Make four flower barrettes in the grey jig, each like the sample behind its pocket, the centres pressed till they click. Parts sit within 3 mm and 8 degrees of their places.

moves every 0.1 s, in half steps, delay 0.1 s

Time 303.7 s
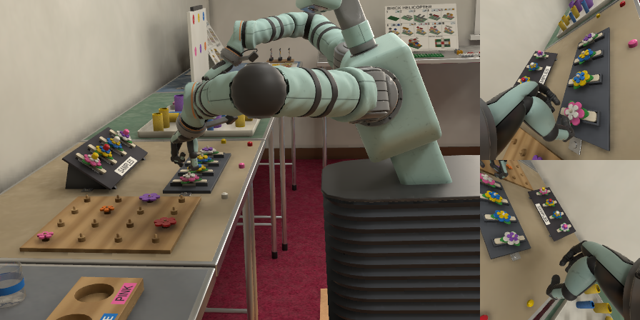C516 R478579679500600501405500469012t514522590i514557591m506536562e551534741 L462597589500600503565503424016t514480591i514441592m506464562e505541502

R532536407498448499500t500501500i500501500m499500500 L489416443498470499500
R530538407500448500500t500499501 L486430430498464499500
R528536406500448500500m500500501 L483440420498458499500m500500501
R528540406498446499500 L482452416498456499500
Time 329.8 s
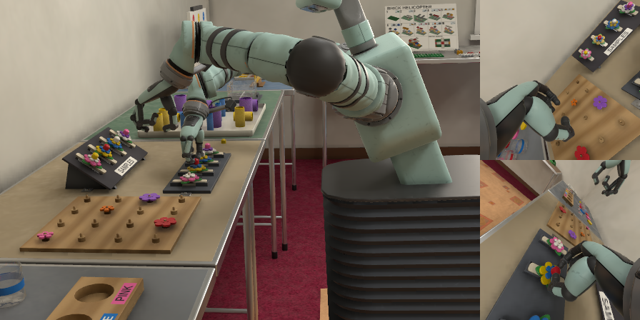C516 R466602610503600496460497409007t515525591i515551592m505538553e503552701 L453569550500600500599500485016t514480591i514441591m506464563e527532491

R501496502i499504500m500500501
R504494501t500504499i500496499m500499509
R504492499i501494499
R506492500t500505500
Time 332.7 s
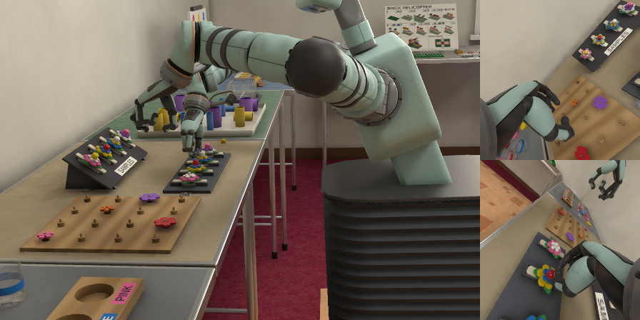C516 R466598611502600496460497409000t515534590i516541591m506538553e503550701 L453568550500600500599500485016t514480591i514441591m506464563e527532491

R513494566500508500500t500489500i498514500m500500507e527484551
R517500588500510500500t499486501i498516501m500500505
R521502603502512501500m500500504
R522502614502514501500t500495501i499504501
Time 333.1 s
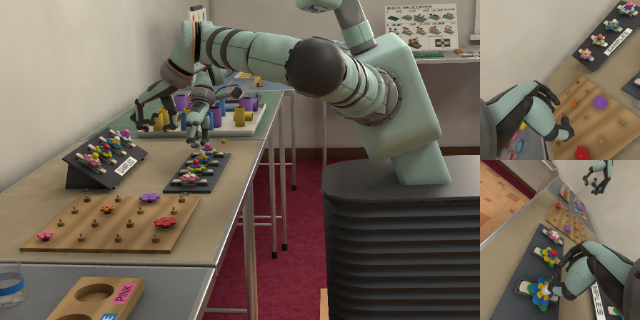C516 R469597627501600496454497411009t514524590i515555591m506537560e509547712 L453568550500600500599500485016t514480591i514441591m506464563e527532491

R523502619502514499500
R523502619502514499500
R523504619502514499500
R521504618504514499500
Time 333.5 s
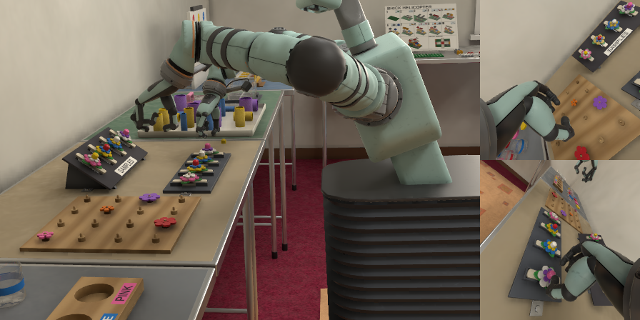C516 R474596653500600497444498417013t515521591i514557592m506537562e526545731 L453568550500600500599500485016t514480591i514441591m506464563e527532491

R521508620504514499500
R523514619502514499500 L502502501
R521518610502512501500
R517522596502510501500
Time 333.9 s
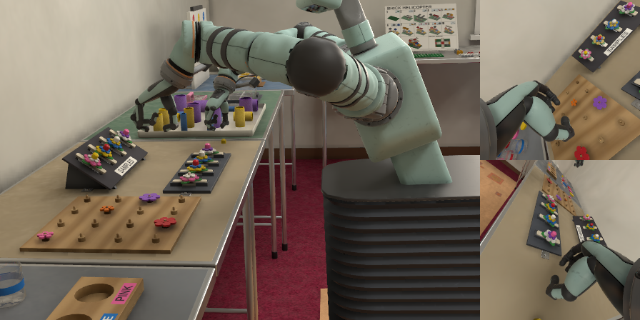C516 R478598679500600499435499424013t515521591i514557592m506537562e547543742 L453568550500600500599500485016t514480591i514441591m506464563e527532491

R513528572502508499500
R509528548502506499500
R506518522
hold
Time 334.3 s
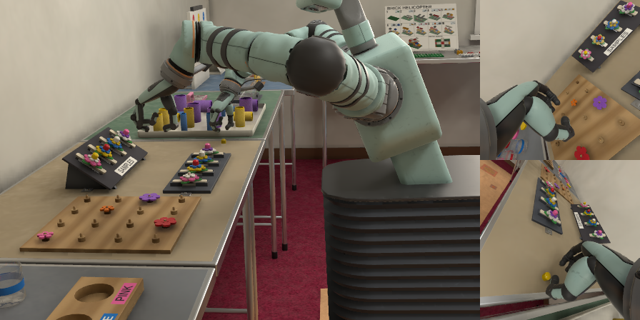C516 R480603693500600499431500427013t515521591i514557592m506537562e557542745 L453569550500600500599500485016t514480591i514441592m506464563e527532491

R502502501
hold
R502504499
R501520498
R498534499e486506498
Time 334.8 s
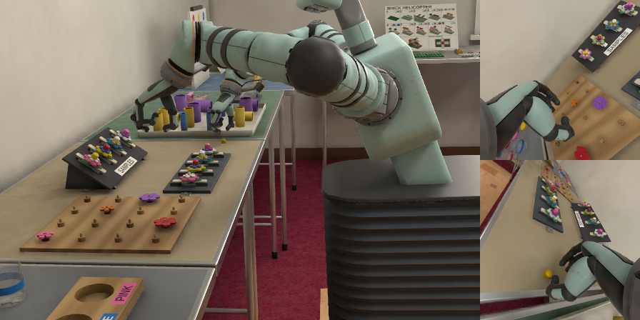C516 R481604693500600500431500427013t515521591i514557592m506537562e558542745 L453568550500600500599500485016t514480591i514441591m506464563e527532491

R500536500
R500532500501500502500t500503500i500497500
R501520498t500505500i501495500
R501508498i501495500
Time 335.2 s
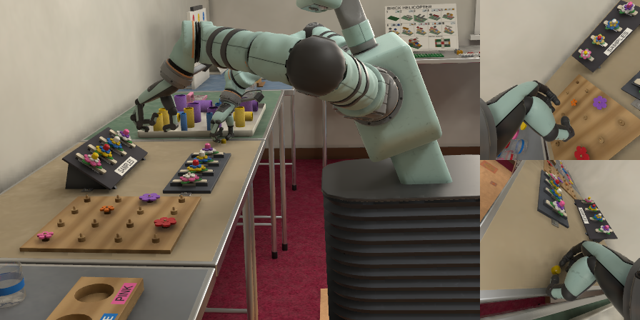C516 R480611693500600500432500427011t515523591i514555592m506537562e556544745 L453569550500600500599500485016t514480591i514441591m506464563e527532491

Ri501495500
Rt500502500i500495500
Rt500499500i500499500
Rt500500498i500498498
